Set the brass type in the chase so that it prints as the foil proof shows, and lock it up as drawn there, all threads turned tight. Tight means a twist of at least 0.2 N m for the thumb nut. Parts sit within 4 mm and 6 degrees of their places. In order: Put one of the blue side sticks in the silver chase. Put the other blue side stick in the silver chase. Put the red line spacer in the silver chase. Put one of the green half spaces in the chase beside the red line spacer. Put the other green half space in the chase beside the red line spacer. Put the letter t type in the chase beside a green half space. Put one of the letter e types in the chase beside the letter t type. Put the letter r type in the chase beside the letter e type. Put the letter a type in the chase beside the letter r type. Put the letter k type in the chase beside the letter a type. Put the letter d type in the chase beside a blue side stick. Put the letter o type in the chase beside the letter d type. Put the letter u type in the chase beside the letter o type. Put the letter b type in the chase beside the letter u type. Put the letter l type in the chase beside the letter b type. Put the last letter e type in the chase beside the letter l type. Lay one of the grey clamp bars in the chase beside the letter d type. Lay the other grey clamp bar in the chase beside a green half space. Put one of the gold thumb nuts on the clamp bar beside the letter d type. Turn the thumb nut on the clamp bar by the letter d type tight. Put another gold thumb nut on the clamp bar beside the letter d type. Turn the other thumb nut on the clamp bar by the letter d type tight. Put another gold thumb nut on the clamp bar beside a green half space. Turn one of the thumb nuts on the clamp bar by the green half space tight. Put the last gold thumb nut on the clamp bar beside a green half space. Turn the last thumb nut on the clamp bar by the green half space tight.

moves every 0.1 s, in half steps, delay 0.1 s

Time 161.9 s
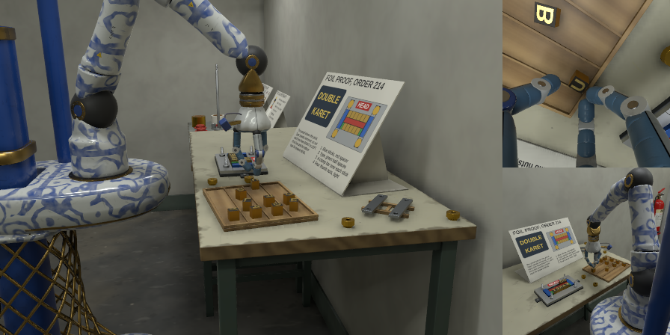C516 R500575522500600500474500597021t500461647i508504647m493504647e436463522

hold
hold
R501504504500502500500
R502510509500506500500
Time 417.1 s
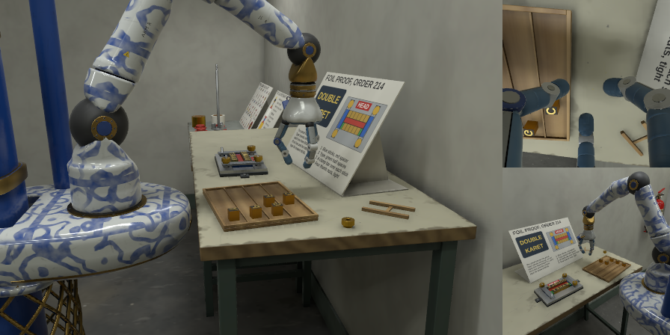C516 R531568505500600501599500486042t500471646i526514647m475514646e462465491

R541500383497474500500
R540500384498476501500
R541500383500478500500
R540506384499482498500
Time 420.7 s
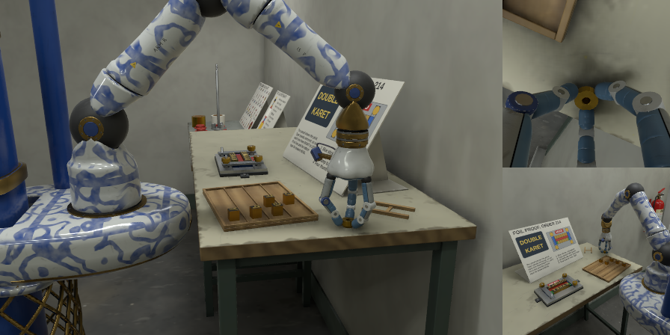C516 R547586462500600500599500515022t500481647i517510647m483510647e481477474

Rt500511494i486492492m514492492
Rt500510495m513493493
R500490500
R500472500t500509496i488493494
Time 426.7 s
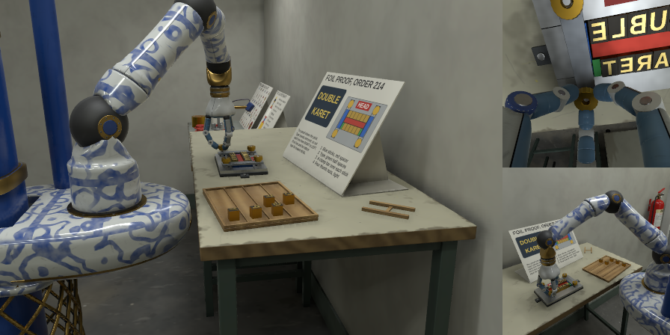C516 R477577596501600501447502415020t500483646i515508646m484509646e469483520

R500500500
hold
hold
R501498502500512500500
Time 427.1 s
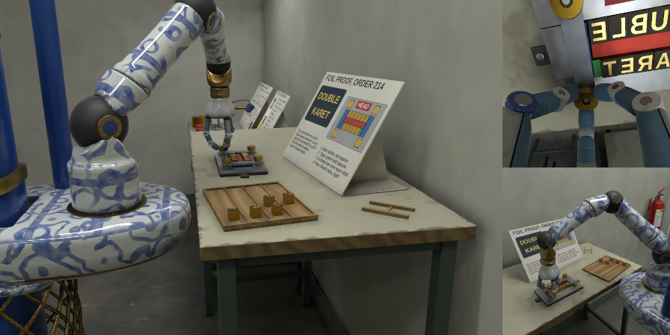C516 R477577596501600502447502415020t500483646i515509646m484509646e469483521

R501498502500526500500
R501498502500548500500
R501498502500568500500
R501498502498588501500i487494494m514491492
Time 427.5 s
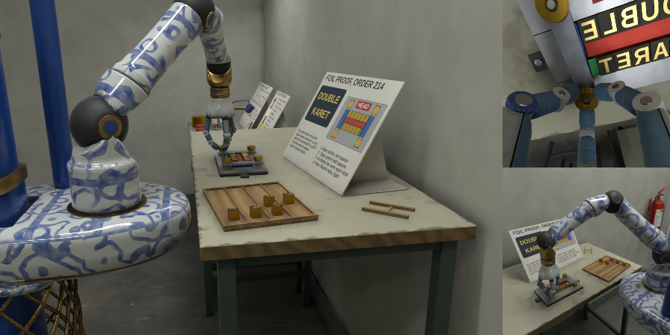C516 R477577596501600501428501431020t500483645i516508646m485510646e467482522

R501498502498604501500
R501498502500612500500
R501500502500614500500
R501500502500616500500
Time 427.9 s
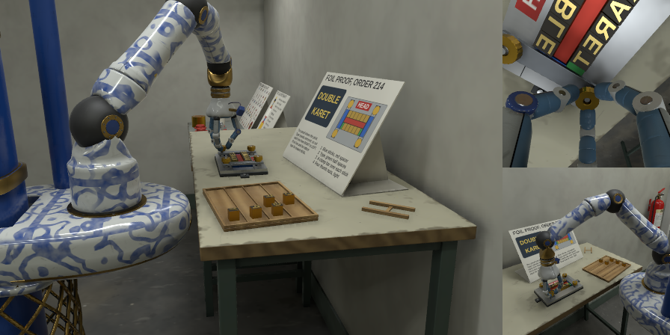C516 R477577596500600500401500488020t500483645i517509646m485511646e463481523

R501498502500616500500
R501498502500616500500t499508497i485495493m512490493
R501498502499614498500
R503498500499616498500e465494514
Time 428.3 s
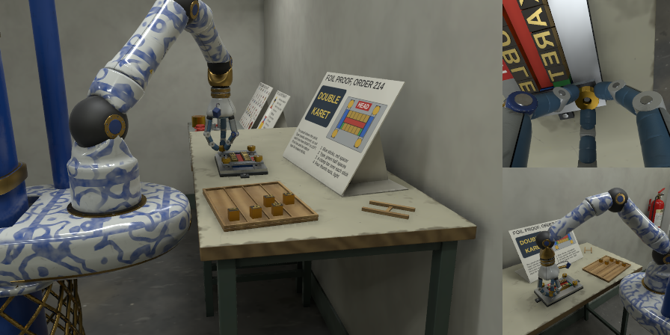C516 R477577596500600500432500573020t500483646i517508646m486510645e456479526

R503500500502614499500
R503500500502614499500
R503498500500614500500
R503498500499616498500
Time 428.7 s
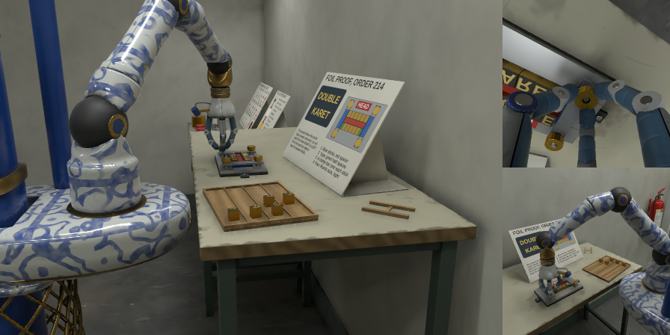C516 R477577596500600501498499600020t500482646i517508646m486509645e451478528

R503500500499614498500
R503500500500614500500t500510495i485497493m511491493
R503500500502616499500
R503500500500614497500
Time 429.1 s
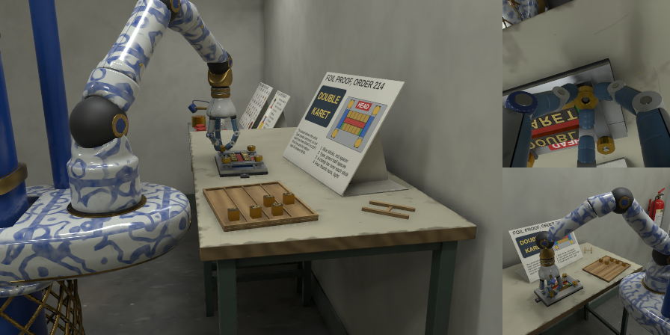C516 R477577597499600500580500561020t500482646i516508646m485509645e445478531

R502498499499614498500
R502498499500616500500
R503500500500614500500
R502498499500614500500i488496495m512493494
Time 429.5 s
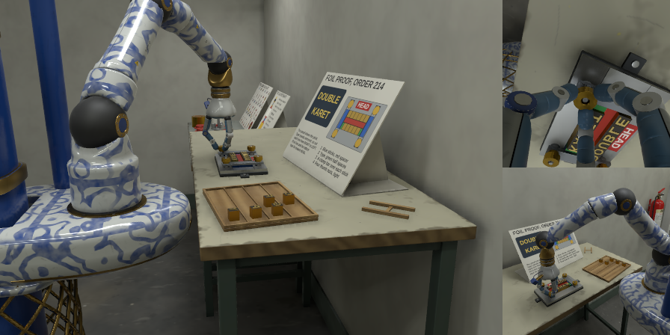C516 R477577597500600500600500493020t500482646i515509646m484508646e441479532

R502498499499614498500
R502498499499614498500e467508516
R502498499499616498500
R500500500499614498500i489495495m514493493
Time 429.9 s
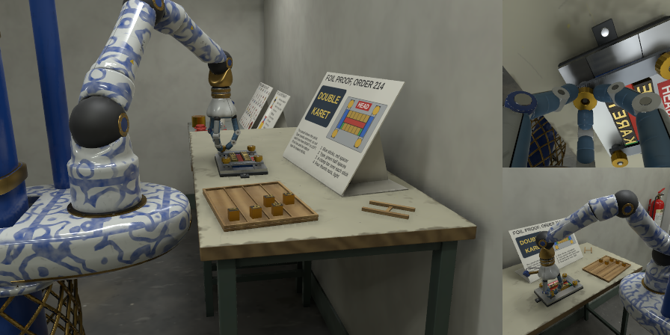C516 R477577596500600500561500421020t500482646i515509646m484508646e436480535

R500500500500608500500
R501498502502570499500
R503498500500528500500
hold
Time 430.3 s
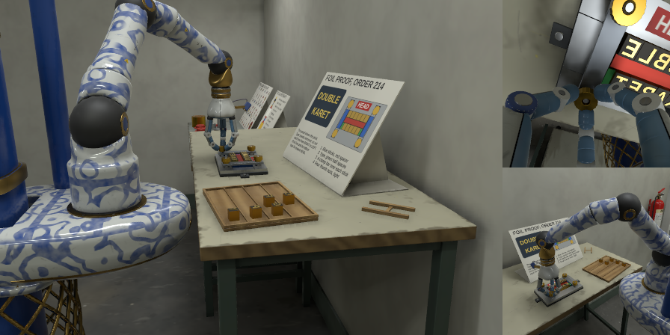C516 R477577597500600501492501400020t500483646i515509646m484510646e431482538

hold
R500500500500500500500
hold
Rt499508496i488494494m514491492
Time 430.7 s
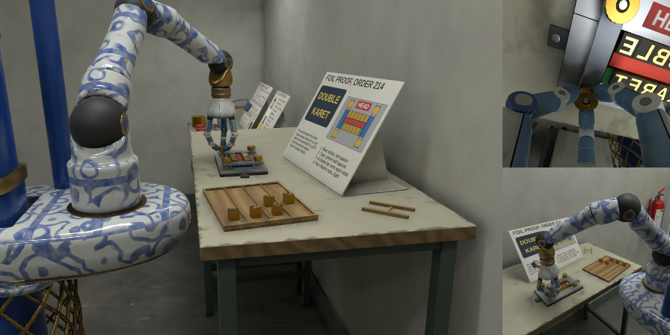C516 R477577597499600500491500400020t500483646i515509646m484510646e431482538

hold
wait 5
R500500500500498500500t500504498i494497497m507496496
R500498500500494500500t500500501i499500500m501500500
R501498502500490500500t500499500i501500500m499500500
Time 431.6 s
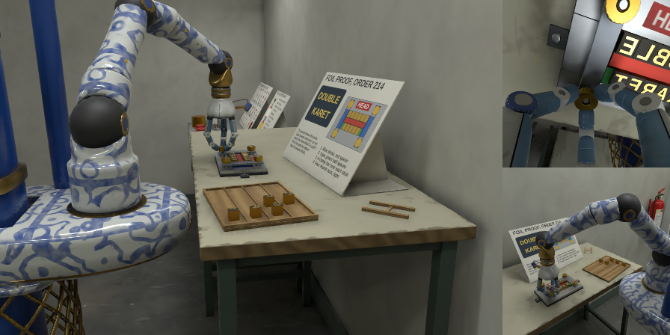C516 R477577596500600500493500400020t500483646i515510646m484510646e431482538

R500500500500484500500t500499500i501501500m499501500
R500500500502468499500t500498499i502501499m499501499
R500500500502450499500t500497500i503501500m498501500
R502500499500422500500t500497500i503501500m498502500
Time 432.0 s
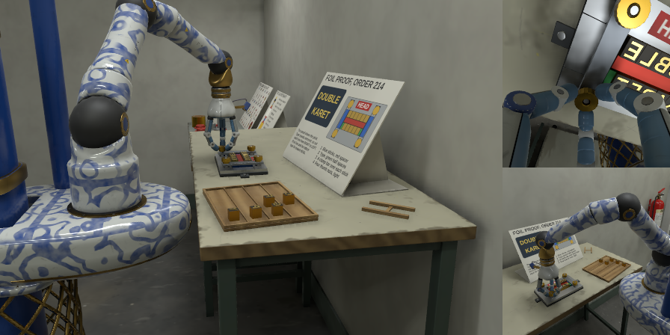C516 R477577597500600501511501401025t500480646i517511646m481511646e432481537

R502500499500398500500
R500498500500388500500m499501500
R499498498500388500500t500499500i502501500
R500500500500388500500t500499500
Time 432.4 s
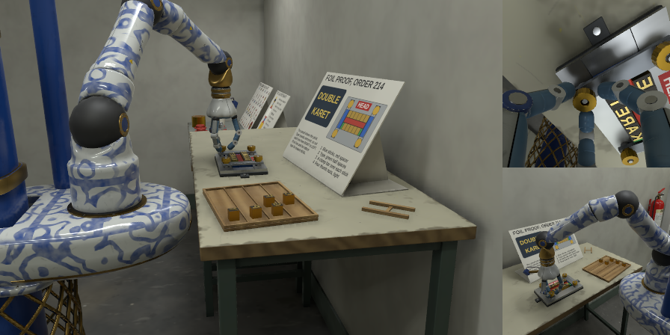C516 R477577597500600500574500433029t500478646i519511646m480512646e438479534

R500500500501386502500t500498500
R500498500501386502500
R500498500500386500500t500499501
R500500500500388500500
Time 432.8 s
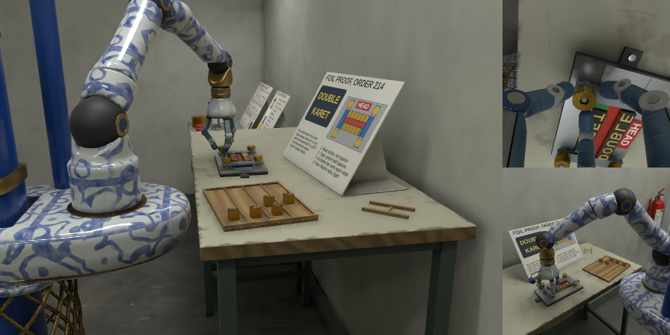C516 R477577597500600501600500510032t500476646i521512646m479512646e443478531

R500500500500386500500
R499500498498388501500
R499500498498386501500
R500500500501388502500e520500493
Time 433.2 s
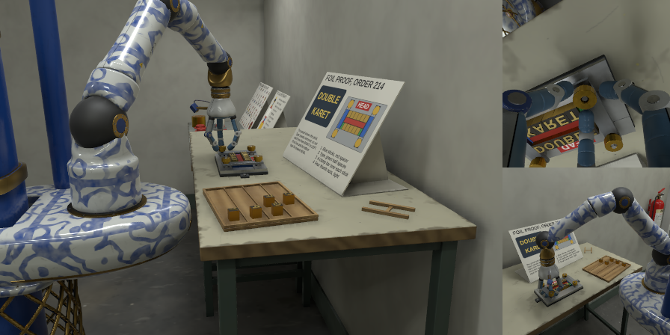C516 R477577597500600500560500580032t500476647i521512646m479512646e449478529

R500500500501388502500
R500498500500386500500
R500500500500388500500
R500500500500388500500
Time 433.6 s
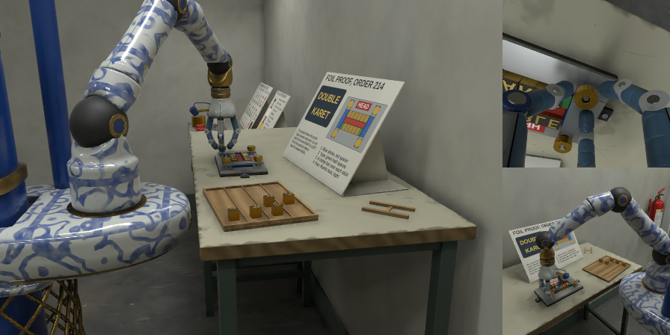C516 R477577597500600500481500598032t500476647i521512646m479512646e453478527

R500500500500388500500
R500500500500388500500
R500500500500386500500
R500498500500386500500
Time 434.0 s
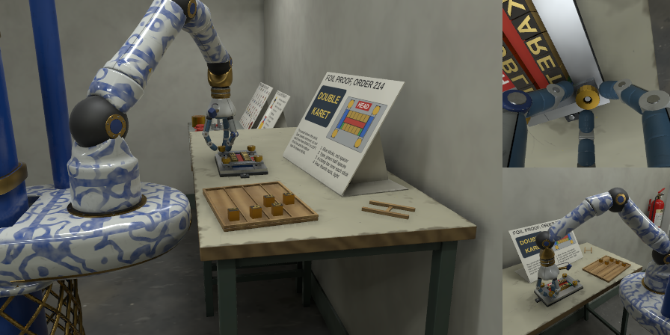C516 R477577597500600500415500553032t500476647i521512646m479512646e459480525

R500498500500386500500
R499500498500388500500
R500500497500386500500
R502500499500386500500
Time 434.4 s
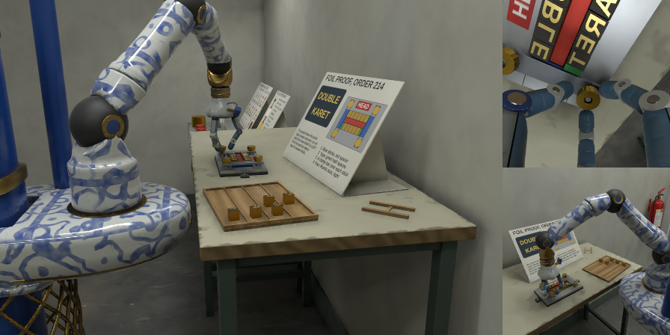C516 R477577597500600500402500482032t500476647i521512646m479512646e463481523

R500500500498396501500
R500500500500434500500
R500500500500474500500
hold
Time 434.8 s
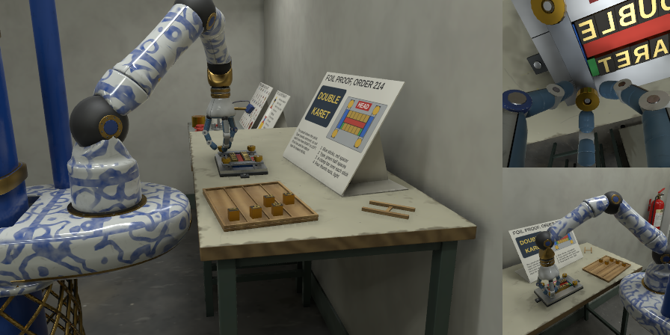C516 R477577597500600500436500423032t500476647i521512646m479512646e468484522

hold
R500500500500506500500t500503500i498499500m502499500
R500500500500510500500t500506500i496498500m504498500
R500498500500518500500
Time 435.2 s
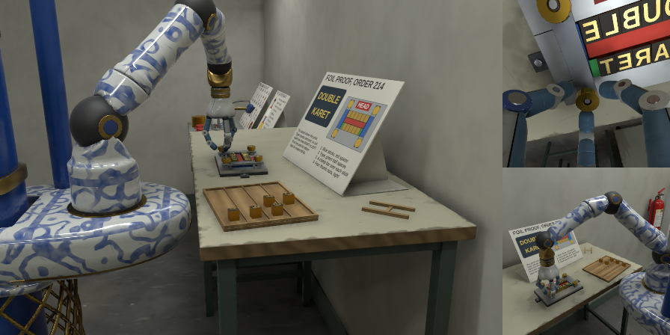C516 R477577597500600500436500423030t500477647i520512646m480512646e468484522

R500498500500528500500t500506500i496498500m504497500
R499500498500544500500t500506500i496497500m504497500
R500500500500562500500t500503500i500499500m500499500
R500500500500586500500t500504497i495498497m505496497
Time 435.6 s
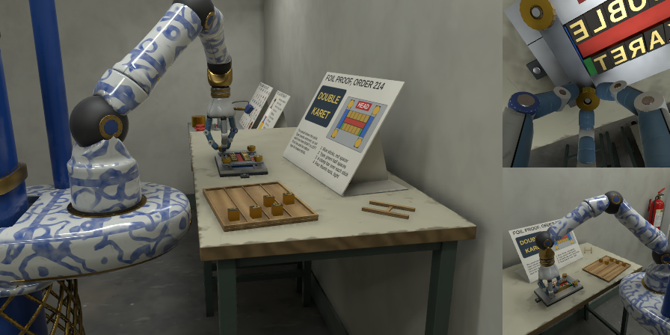C516 R477577597500600500422500437022t500483647i517510647m483510647e467483522

R500500500500608500500t500508495i489496494m510493494
R499500498500618500500t500511494i485494492m514491492
R500500500502622499500t500510495i485494493
R500498500500620500500i486495494
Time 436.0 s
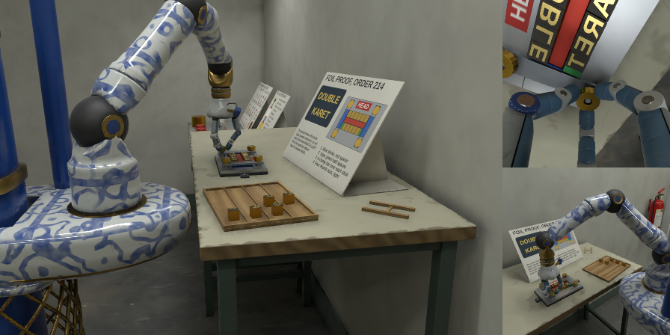C516 R477577596500600500401500517020t500484646i517508646m484510646e461480524

R498498501500620500500i485495494
R500498503499622498500i485496494e464494515
R500498503499620498500m512492494
R500498503500622500500
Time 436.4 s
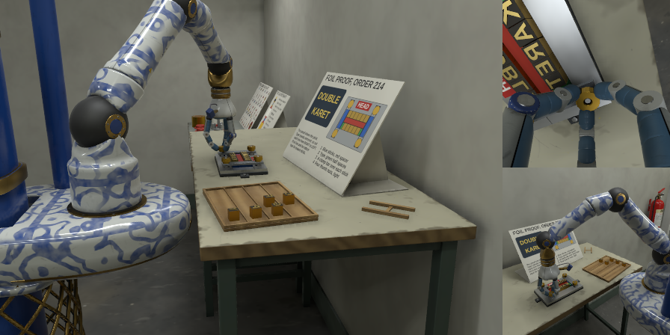C516 R477577596500600500441500581019t500484646i517508646m485510646e456479526

R502498503502620499500
R502498503502620499500
R502498503500620500500
R504498502500622500500
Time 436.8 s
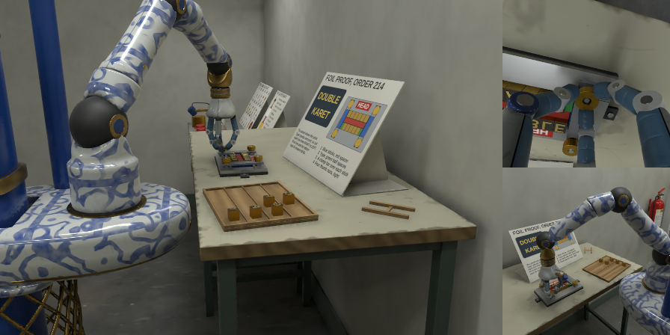C516 R477577596500600500536500593019t500483646i516508646m484509646e449478529

R504498502499620498500i486498494
R504498502499620498500
R504498502499620498500
R503498500502622499500
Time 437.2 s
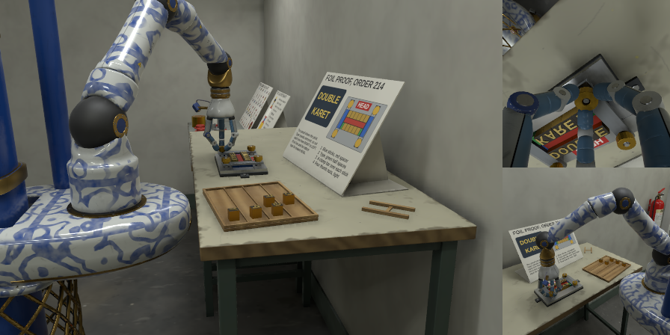C516 R477577597500600500595501531019t500483646i516508646m484508646e443479532

R504500499502622499500
R504498499499622498500e468506517
R504498499497622500500
R504500499499620498500
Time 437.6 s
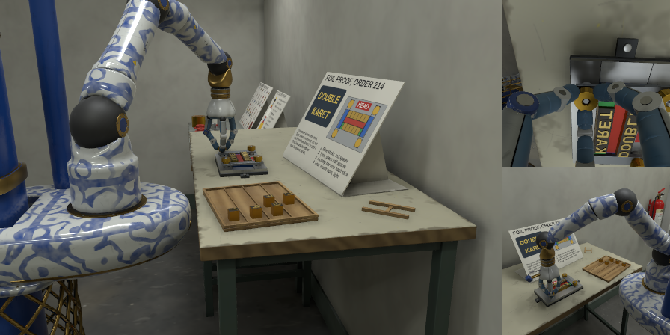C516 R477577597500600500584500446019t500483646i515509646m483508646e437480535

R503498498499620498500m515494492
R503498498499622498500
R502500499499614498500
R502498499500570500500
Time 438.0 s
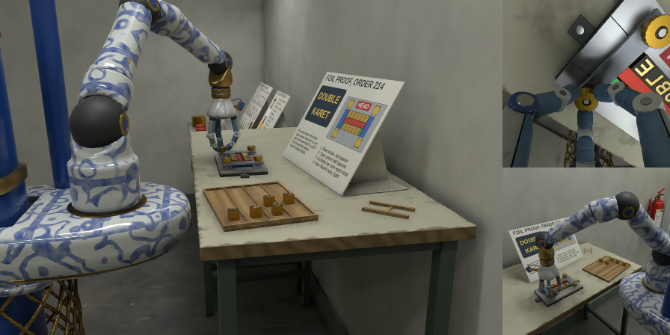C516 R477577597500600500511500401019t500484646i515509646m483509646e432481537

R502498499500526500500
hold
hold
R500498497500498500500t500507497i491496496m512495495
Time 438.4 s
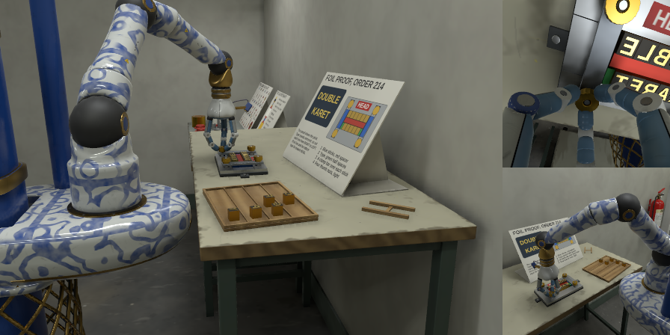C516 R477578597500600500490500400019t500484646i515510646m483509646e431482538

R500498497500496500500t500502499i497499499m504498499
R500498497500490500500t500499500i501500500m499500500
R502498499500484500500t500499500i501501500m499501500
R500500500500468500500t500499500i502501500m499502500
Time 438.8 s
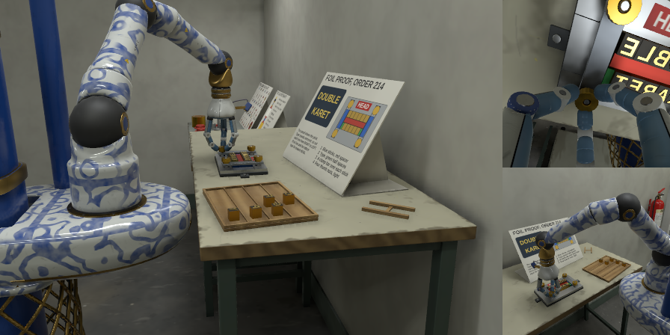C516 R477577597500600500495500400022t500482647i516510646m481509647e432481537

R499500498500448500500t500498500i502502500m499502500
R499500498500422500500t500497499i503502500m497503499
R502498499500398500500t500497499m498502499
R502498499500390500500t500497499m499501500
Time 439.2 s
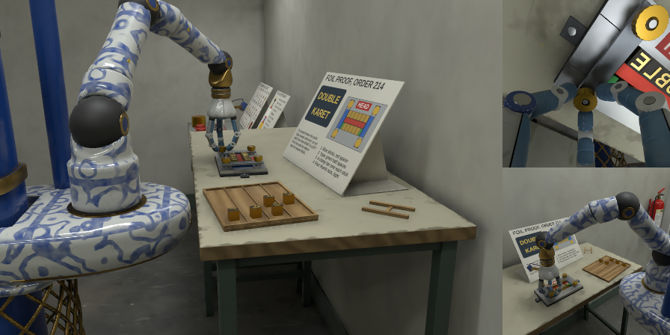C516 R477578596500600500540500408028t500479646i518511646m479511646e435480536

R500500500501388502500t500497500i502500500
R498500501501386502500t500498501
R500498500501386502500e519496488
R500498500500386500500i501500501
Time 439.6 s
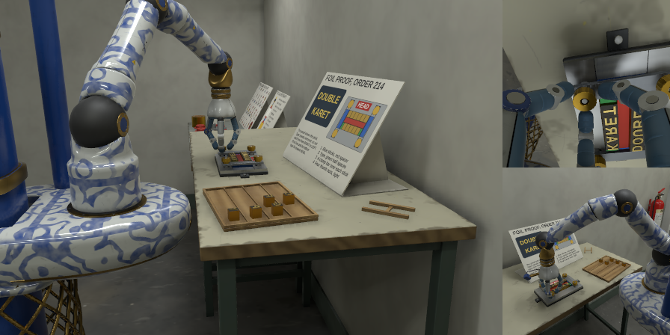C516 R477577597500600500595500468032t500476646i520512646m479512647e440479533

R499500498500386500500
R502500499501386502500
R500500500501386502500
R500500500500386500500
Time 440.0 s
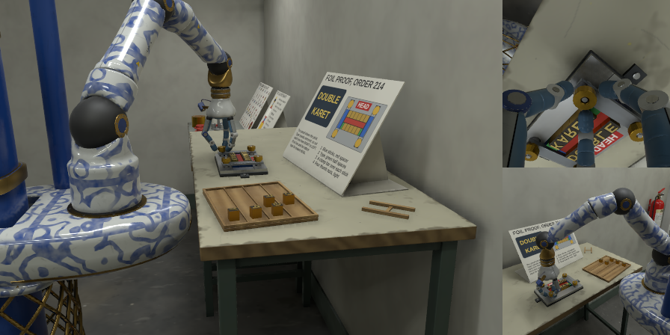C516 R477577596500600500588500548032t500476647i521512647m479512647e445478530

R500500500500386500500
R500498500500386500500
R500498500500386500500
R499500498498386501500
